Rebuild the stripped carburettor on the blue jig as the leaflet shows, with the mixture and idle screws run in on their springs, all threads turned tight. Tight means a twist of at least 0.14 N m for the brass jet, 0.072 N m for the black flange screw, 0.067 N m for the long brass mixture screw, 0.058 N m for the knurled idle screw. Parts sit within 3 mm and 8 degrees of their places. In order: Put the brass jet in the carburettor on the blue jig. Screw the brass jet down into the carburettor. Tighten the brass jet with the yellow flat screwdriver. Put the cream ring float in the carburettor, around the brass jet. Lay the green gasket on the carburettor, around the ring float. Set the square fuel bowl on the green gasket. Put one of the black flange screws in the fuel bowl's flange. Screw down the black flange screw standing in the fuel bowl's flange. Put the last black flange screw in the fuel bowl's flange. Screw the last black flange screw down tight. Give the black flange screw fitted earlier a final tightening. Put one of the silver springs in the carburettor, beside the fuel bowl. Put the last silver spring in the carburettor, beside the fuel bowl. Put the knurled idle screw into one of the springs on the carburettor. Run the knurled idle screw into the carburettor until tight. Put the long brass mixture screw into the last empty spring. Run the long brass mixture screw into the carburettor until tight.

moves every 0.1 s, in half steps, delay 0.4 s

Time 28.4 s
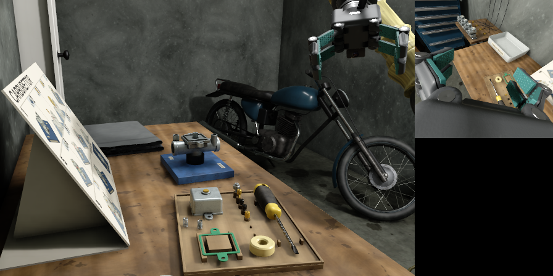C517 R557514399476549416407513535112e596455561

hold
R496500499502496500500
R492502500506488499500e442562522
R484508502508482498500e427578523
R482512502508476500500e422584519
R481514498510470500500e424580508
R479516499512468499500e430572498
R475520500515464501500e425574489
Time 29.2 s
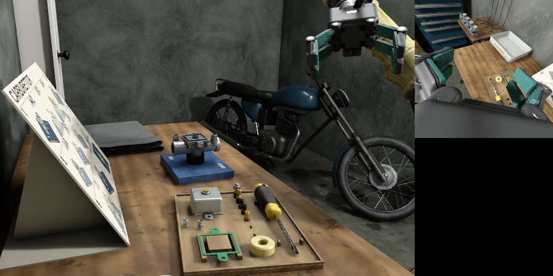C517 R556514399481552416405513530112e590460563

R473524498515458503500e421574478
R471528499517456502500
R468530497519450504460
R464536496523440509460
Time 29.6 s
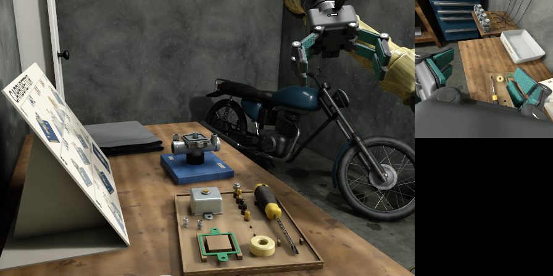C517 R552517399499559419401511509112e574477565

R455546494524432513460
R455550494524428515460
R457550494523428519460
R459548493520428524460
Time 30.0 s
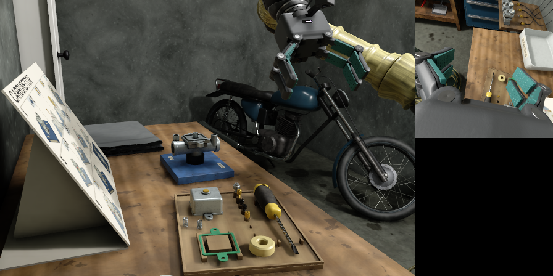C517 R546523399525569432404510474106e558491558

R460550495519428526500
R460550495515430529500
R460552497511430530500
R463552499507428531500
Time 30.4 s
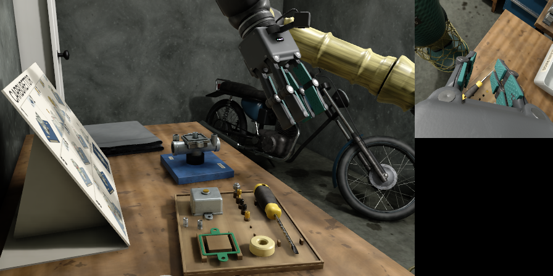C517 R536534398545582464430507429029e542498538

R463552499504428532500
R463554501498428533500
R463554501495430532500
R464552503491432531500
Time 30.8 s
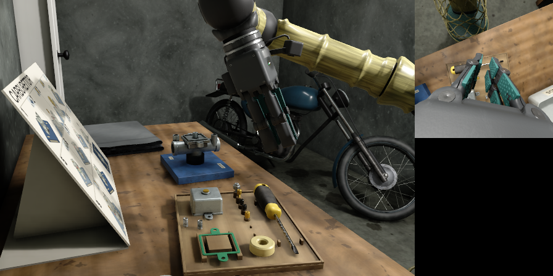C517 R529543398540591491469505405017e533500520

R467548502490438527500
R474542504489448521500
R478536503490460517500
R484530502493470512500
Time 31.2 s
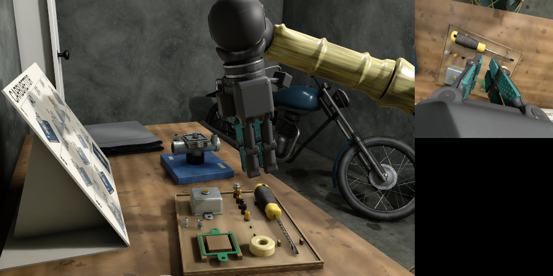C517 R520556398517598506527501404017e530504513

R490520500494480508500
R496510499
R498502500
hold
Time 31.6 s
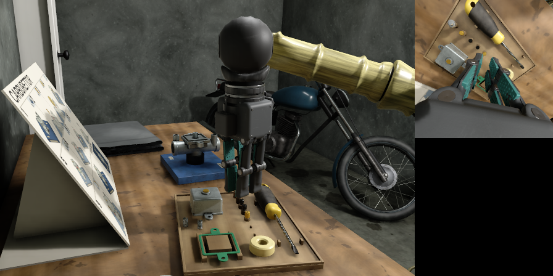C517 R515565399503600502557500418017e529510517

hold
R501516498
R503534495
R503544497
R502540500
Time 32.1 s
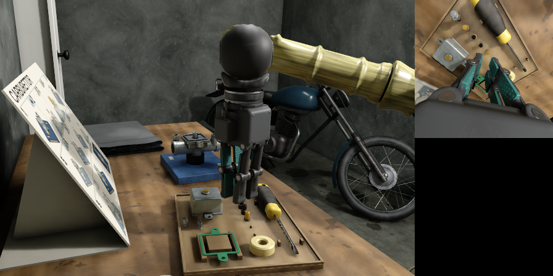C517 R513568399500600500564500423017e529512519

R502530500
R502520500
hold
R500502500
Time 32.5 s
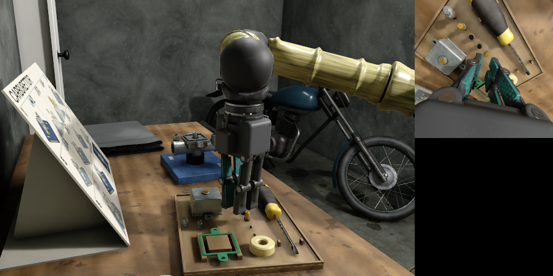C517 R514574398500600500564500423017e528515518

R500500500500498500483
hold
hold
hold
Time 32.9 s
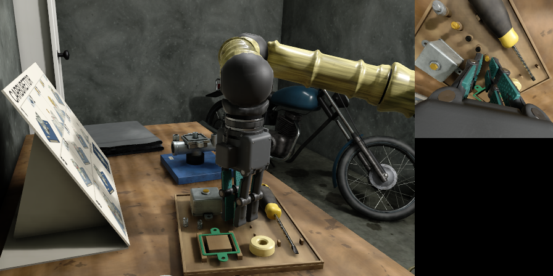C517 R514578398500600500564500423017e528517518

hold
hold
R499480502
R496458511
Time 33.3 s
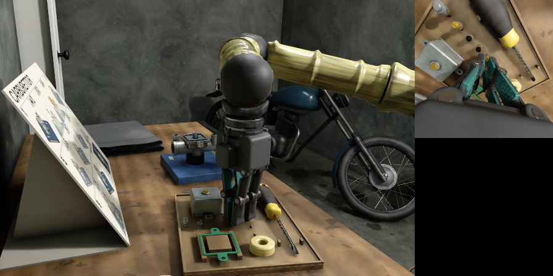C517 R514578398500600500565500424008e528517518

R488446536
R478444561
R469448584
R465454595e532496575
R464458599
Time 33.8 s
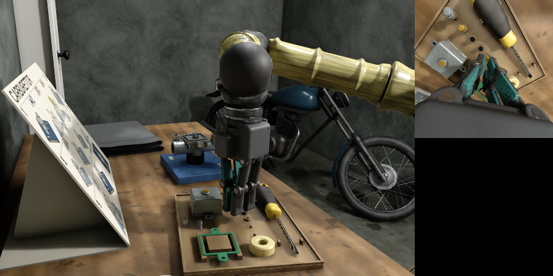C517 R514574399500600500565500424008e529515519

R463462601
R463464601
R463468603
R461472604e540506564
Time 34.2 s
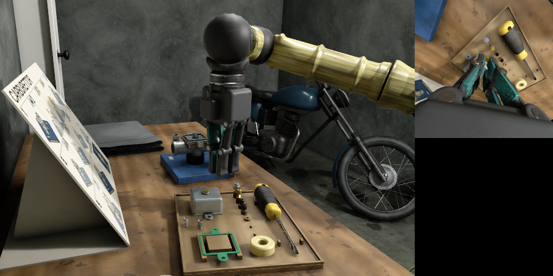C517 R506562419500600499565499424008e535511534

R461474602e539510561
R464478597e537508553
R468484588502500501500e533504544
R474492570e527506535
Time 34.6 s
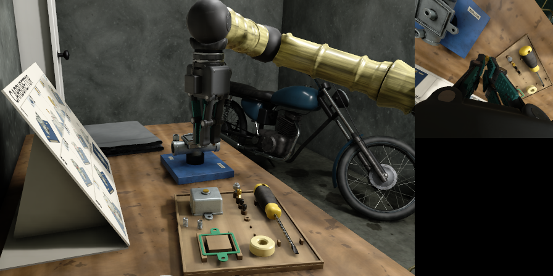C517 R498555441500600499565499424008e544511550

R482500552
R490514527
R496522507
R500518498
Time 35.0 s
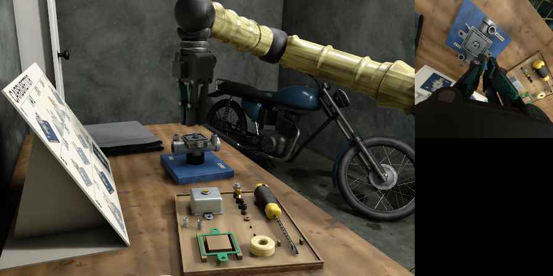C517 R491551460500600499565499424008e552513562

hold
hold
hold
hold
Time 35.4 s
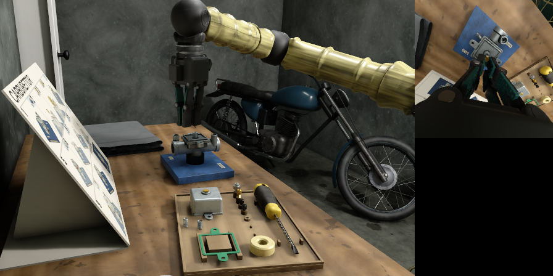C517 R488554467500600500565500424008e555515566

hold
hold
R501498498
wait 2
R500500498
hold
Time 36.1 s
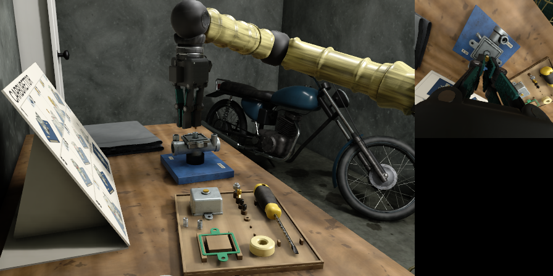C517 R488554467500600500565500424008e555515566

R501500498500494500500
R503498497500486500500
R501502498500486500500
R501510498500492500500
R501514498
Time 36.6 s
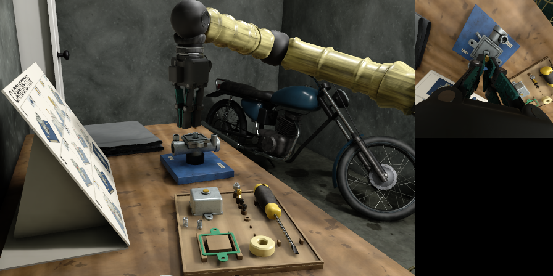C517 R488554467500600500565500424008e555515566

R500514500
R500512500
hold
hold
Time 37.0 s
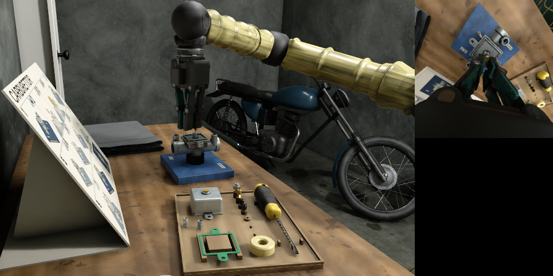C517 R489555466500600500571500430008e554515566

hold
R497502505500544498500
R493502512500590498500e505494505
R494502516500606500500e508492506
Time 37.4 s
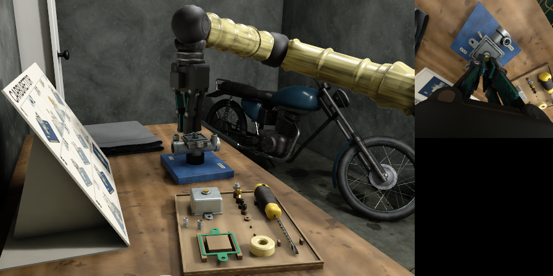C517 R488557466500600500571500430008e554516566

R496502517500608500500e510490508
R500502516500606500500e510492508
R504502516500606500500e513492511
R508502515500604500500e513492511
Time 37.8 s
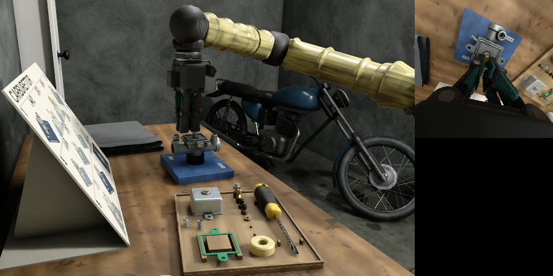C517 R487557468500600500545500411008e555515566

R511502512500604498500
R513502511500604498500
R514500507500602500500
R515500505500602500500
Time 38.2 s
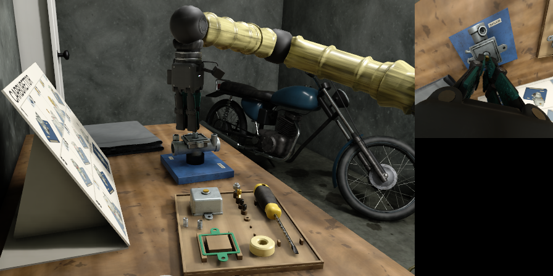C517 R487557472500600500459500409008e558513569

R517500502498602499500e512490507
R518500498498600499500e510494506
R518500496500598498500e507490502
R517500492500598498500e506486501
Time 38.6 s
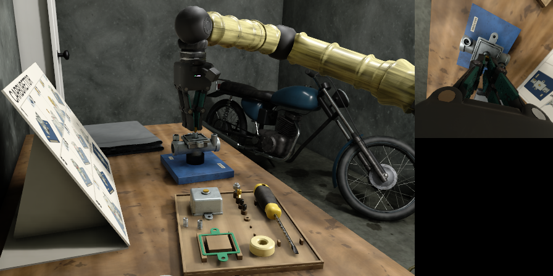C517 R490557475500600500407500464008e561510571

R514500489498600499500e506484501
R513500487498598499500e503484497
R511500485500596498500e501482494
R508500482500598500500e497480488
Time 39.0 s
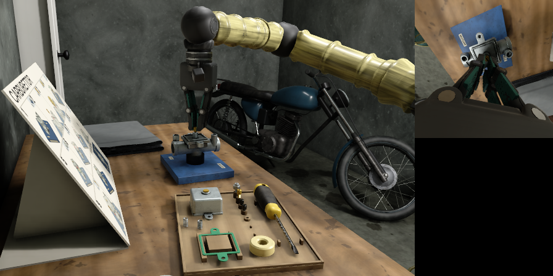C517 R494557475500600500407500537008e563508573

R504500481498598500500e497480488
R502500481498598499500e497480488
R498500482498600499500e497480486
R495500481498602500500e496478484
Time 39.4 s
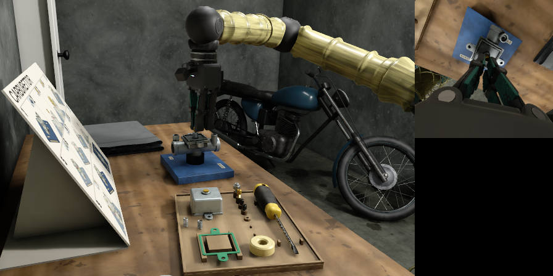C517 R496557472500600501457499590008e564504572

R491500481498602500500e497478486
R490500484498602500500e496476484
R487500487498602500500e496476484
R485500489498606500500e496478482
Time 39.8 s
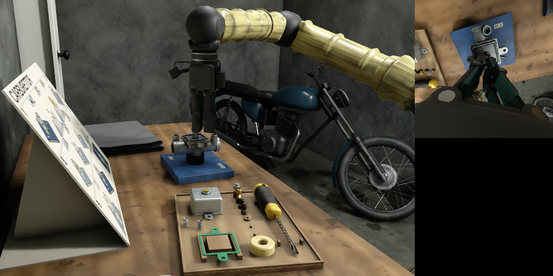C517 R497557469500600501521499598008e564500569

R484500492498606500500e498476484
R483500496498608500500e500476484
R483500498498598500500e501478487
R491496498500558500500e502484491
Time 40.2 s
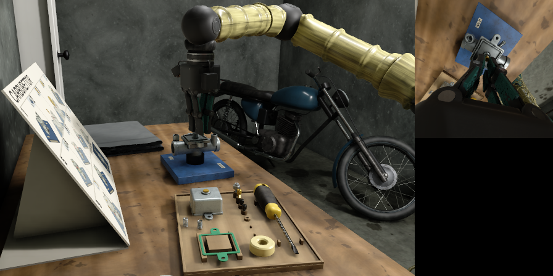C517 R495557466500600500583499556008e563494565

R498494499500518502500e501494498
hold
R501492498500500500500
hold
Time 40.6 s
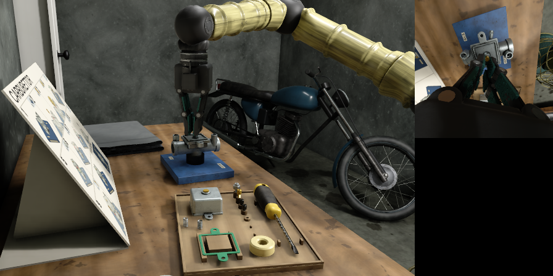C517 R491557465501600500597499476008e562489562

hold
R501496498
R501498498500500500510
R501500498500500500505
R500500498
hold
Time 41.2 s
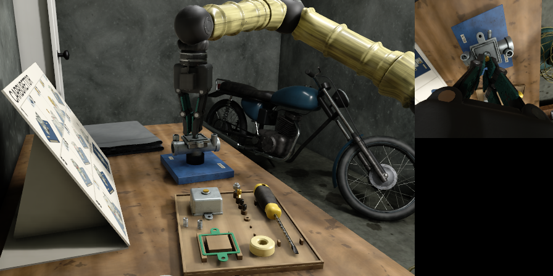C517 R491557465500600500596500473008e563489562

R502500500500492500500
R510498500500454500500
R516496500502414501500
R517496502502398501500e502524518
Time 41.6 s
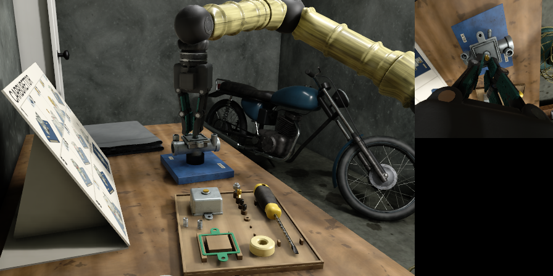C517 R491557465500600500596500473013e562489562

R517498504500394500500e500530518
R516500508500394500500e503528520
R513500511500396500500e504526518
R511500512502396500500e504526518
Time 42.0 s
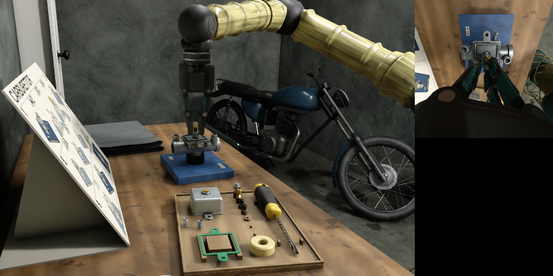C517 R492557465500600500600500506013e563490563

R509502512502396500500e504524518
R506500515500398500500e504524518
R502500516500400500500e504524516
R500500516500400502500e503522512
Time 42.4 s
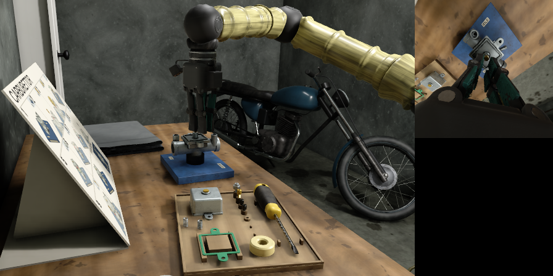C517 R496557467500600500558500581013e563496567

R495502515502400501500e500522510
R493500514502402500500e500520508
R491500513500402500500e499518506
R488500511500402500500e497518505
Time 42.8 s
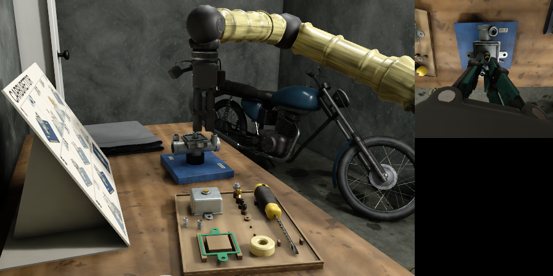C517 R497557471500600500486500599013e564501570

R488500509502402501500e494516501
R484502504502400501500e491516498
R484500500500402500500e491516498
R484500500500402500500e488516495
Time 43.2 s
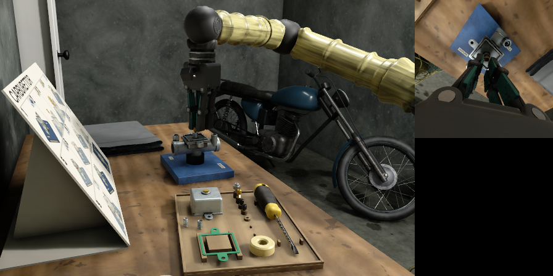C517 R495557474500600499423500563013e564506573

R485500495502400501500
R484500492502398501500
R485500489502396500500
R487500489500398500500e485514489
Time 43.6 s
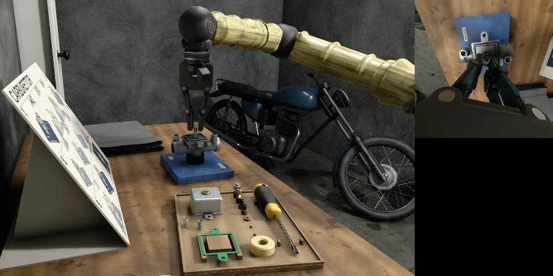C517 R492557475500600499400500494013e563509572

R490500486500398500500e485514489
R494500483500398502500e485514489
R497500480500396502500e485512487
R500500482502394501500e487512491
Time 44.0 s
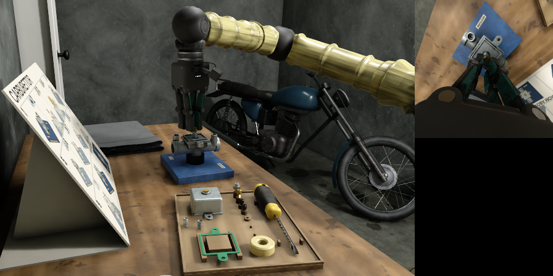C517 R489557473500600500425500433013e560511570

R502500483502394501500e487514491
R508502482500392500500
R510500483500402500500
R506500490502442500500
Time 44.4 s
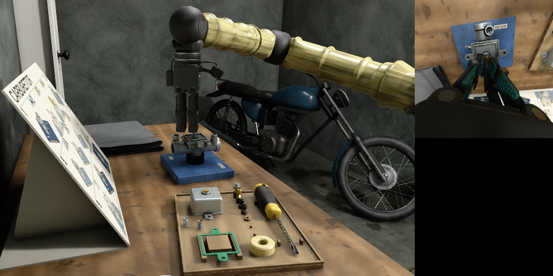C517 R487557470500600500494500400013e556515568

hold
R500500498500498500500
hold
R500500502500510500487
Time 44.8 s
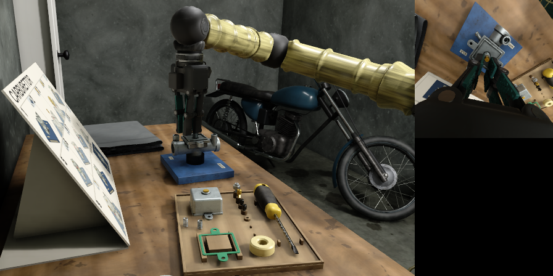C517 R488558467500600500565500424013e554517566

R498500507500550500500
R493498512498588500500
R494498518498604500500e511494510
R498498519500608500500e511496510
